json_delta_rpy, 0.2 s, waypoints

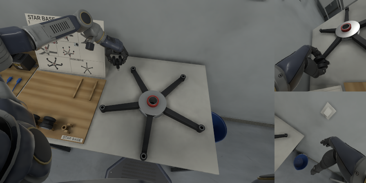R 463 -427 384, 0 0 -100, 100 0 0, 96, tips 15 -12 123, 21 106 124, 4 106 125, -13 107 122, -28 104 102. L 577 189 137, -1 1 -100, -28 96 1, 41, tips 13 -18 124, 23 -74 125, 5 -74 125, -10 -43 56, -22 -41 51. Base. Head 9 58. Camera 102 10 641, 52 8 -85, 16 -99 0

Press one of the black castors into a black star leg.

{"right": {"position": {"x": -0.1, "y": -0.2, "z": 0.1}}, "left": {"position": {"x": 32.9, "y": -32.8, "z": -5.3}, "rotation": {"roll": 0.0, "pitch": -0.4, "yaw": 10.9}, "grip": 0.28, "thumb": {"thumb_x": 3.6, "thumb_y": -41.9, "thumb_z": -14.9}, "index": {"index_x": -1.9, "index_y": 22.3, "index_z": -6.0}, "middle": {"middle_x": -0.2, "middle_y": 21.8, "middle_z": -8.0}, "ring": {"ring_x": -0.1, "ring_y": -0.3, "ring_z": -0.2}, "little": {"little_x": 0.8, "little_y": 0.8, "little_z": 0.9}}, "base": {"forward": 0.0, "left": 0.1, "turn_left": 0.0}}
